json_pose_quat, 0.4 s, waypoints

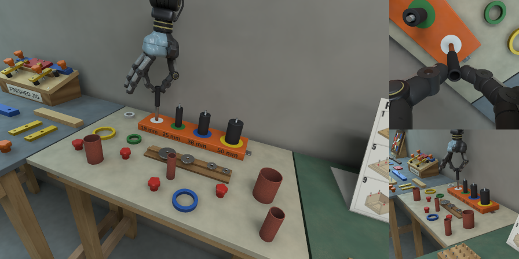R 708 -203 164, -3 6 -100, -51 86 6, 12, tips 0 -19 175, 30 100 175, 0 17 178, -30 98 175. Camera 49 -370 384, 87 2 -49, 9 -99 12
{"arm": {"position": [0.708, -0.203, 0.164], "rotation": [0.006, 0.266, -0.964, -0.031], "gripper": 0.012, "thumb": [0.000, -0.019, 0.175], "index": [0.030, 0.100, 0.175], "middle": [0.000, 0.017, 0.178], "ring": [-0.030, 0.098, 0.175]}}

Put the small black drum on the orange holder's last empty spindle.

{"arm": {"position": [0.708, -0.204, 0.116], "rotation": [0.006, 0.266, -0.964, -0.030], "gripper": 0.000, "thumb": [0.000, -0.008, 0.171], "index": [0.030, 0.099, 0.175], "middle": [0.000, -0.002, 0.170], "ring": [-0.030, 0.099, 0.175]}}
